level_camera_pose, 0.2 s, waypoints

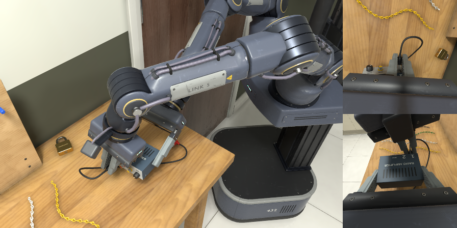R -68 528 430, -50 48 -72, -82 0 57, 90. L -134 528 388, -29 96 1, -79 -25 57, 10. Camera 622, 1 69 73, 100 -1 0
R483632357450548428418500557090 L466632347471596501421475557010

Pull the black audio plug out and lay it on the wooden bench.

R484632358449548429419500558076 L465632345472596497421478557001
